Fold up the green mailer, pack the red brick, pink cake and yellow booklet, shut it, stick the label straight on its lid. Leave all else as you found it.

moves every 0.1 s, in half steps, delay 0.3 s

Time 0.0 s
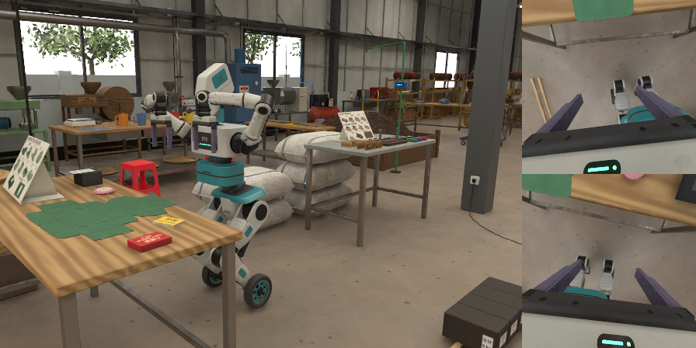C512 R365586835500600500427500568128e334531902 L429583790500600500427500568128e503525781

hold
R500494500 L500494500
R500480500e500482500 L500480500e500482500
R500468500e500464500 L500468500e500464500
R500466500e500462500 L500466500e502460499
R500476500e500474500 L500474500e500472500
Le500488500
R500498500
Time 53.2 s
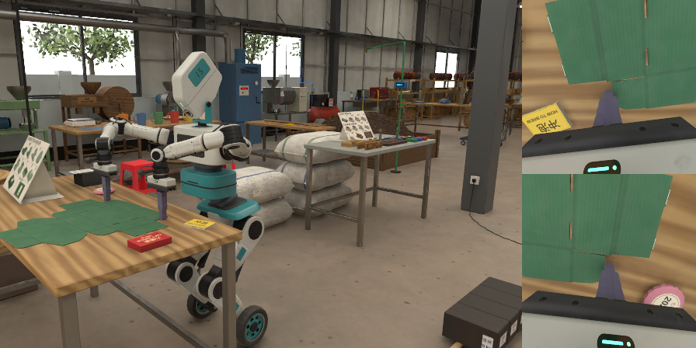C512 R319635744500600500424500565000e312555817 L400635675500600500424500565000e472549663

R527498502497506500500 L503482500512500513500
R517490501493502493500 L496474504519500521500
R507480499486500485500 L491468508523500525500
R504474496481500479500 L488468511525500526500
R507470493477500475500 L482470516525500526500
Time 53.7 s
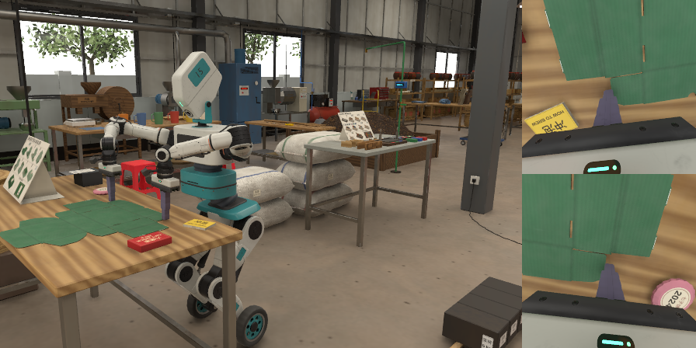C512 R325635744500600500426500568000e312555817 L403633673494600505427493567000e480550663

R512470489477500472500 L477476522525500526500
R516470485476500471500e504514543 L471482527523500525500
R523476478474500472500 L468488527519500521500
R528482474477500475500 L465492530515500516500
R531490471481500479500 L468494530e483498497
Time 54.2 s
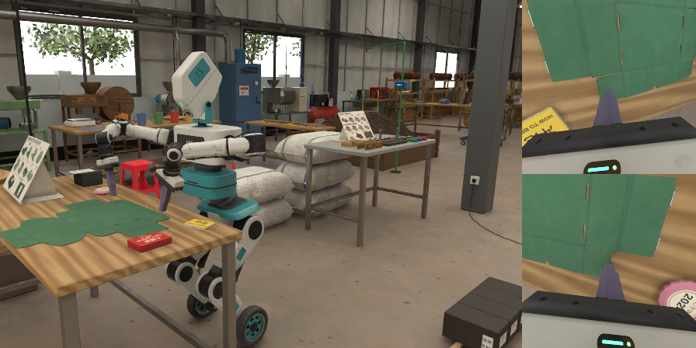C512 R328628742520596482429527565000e312559829 L399625677470592527433460562000e494557663

R532492467486500485500 L472494529e472488496
R532494470492500491500 L472498529495500494500e456474497
R531494471499500499500 L469504529488500487500e438466498
R529498473507500507500 L471510527481500479500
R529504473512500513500 L472516523478500477500
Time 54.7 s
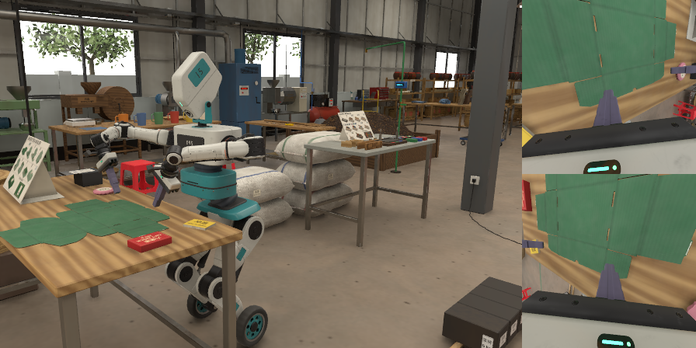C512 R335623736538586465437552558000e312563834 L391623684460584537438446557000e492559662

R531510474518500519500 L474522522477500475500
R528516474522500523500 L477526522477500475500
R524522475522500526500 L479532519475500476500
R523526478522500526500 L484534515477500478500
R521532481523500525500e529462405 L491522508486500485500
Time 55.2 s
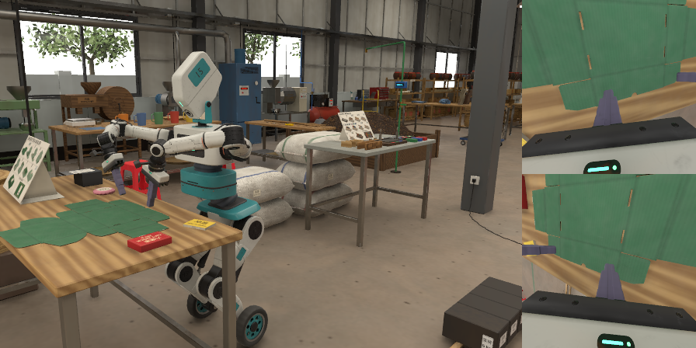C512 R343623728534589469435546560000e311558821 L383625691475594523431466564000e470548663

R516534485523500525500e532472411 L497508503
R510520490512500516500
R503508497503500506500
hold
hold
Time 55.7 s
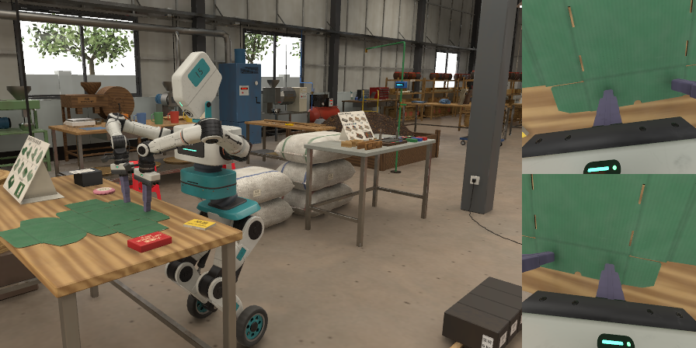C512 R350631721509599493427511567000e317548795 L379632695494600506427491568000e451544669

hold
R477466513508502506500 L518468472493500493500
R450434525514502512500 L533440445488502487500e524464508
R432436530508502509500 L541438429492502491500e540470501
R422456531 L538454421e550488492
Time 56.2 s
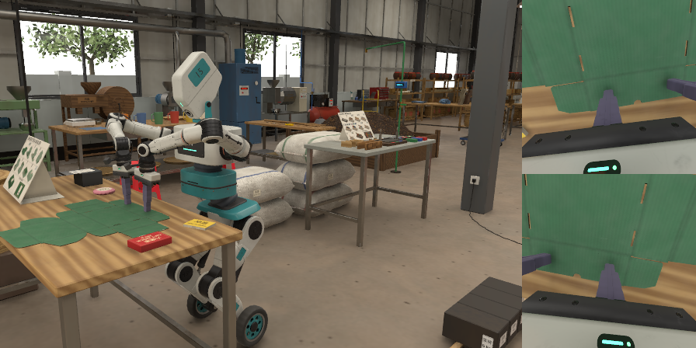C512 R350632721506600494426509567000e318548793 L379632695493600506427491568000e452544669

R414472522500500503500 L529470416499500499500
R412482508498500504500 L516480411496500501500
R411496484496500507500 L492496409493500504500
R412508461490500510500e499508490 L469508408488500508500
R411514449487500512500 L454514409485500511500
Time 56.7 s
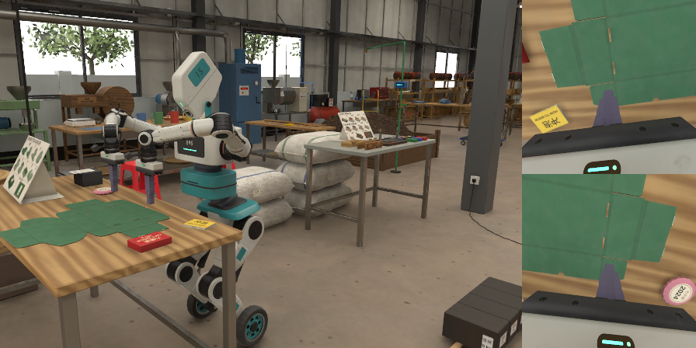C512 R332619728500600499427500568000e317544802 L388619676499600500427499568000e462539668

R411516446488500514500 L450516408487500512500
R413518444488500514500 L447518408487500512500e467520500
R413518442487500512500 L447518408487500512500e463522501
R414518443487500512500 L447518410485500514500e463526501
R423524446487500512500 L449526419487500512500
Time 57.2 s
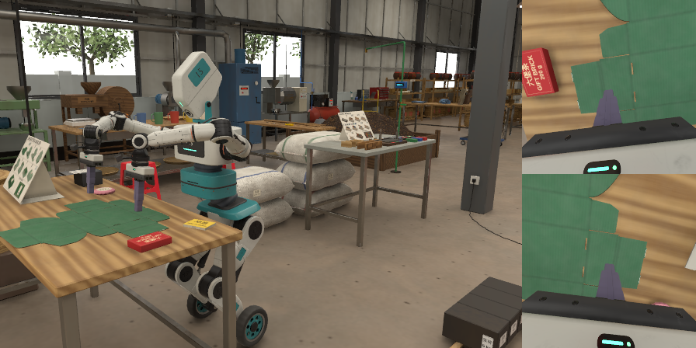C512 R307620719492599491427500569000e316548799 L380620651492599492427500568000e460544666

R448546458490500510500 L461546443490500510500
R471562472496500507500 L473562471
R489544485 L485544490
R497516494 L494514497
R501500499
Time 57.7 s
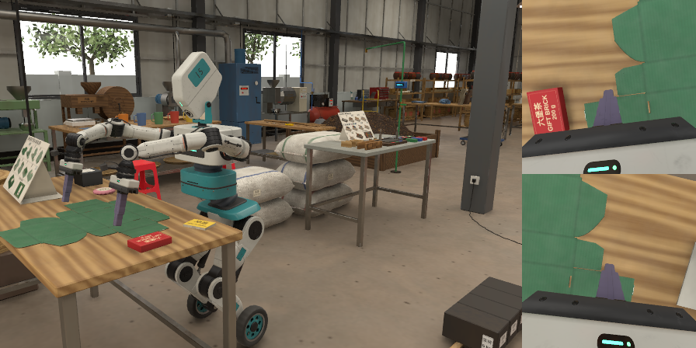C512 R286628705483597481427501569000e317556790 L368628628482597482427500569000e450553667

L499500501499500501500
hold
L500500500
L500500500
R504504499 L496504504
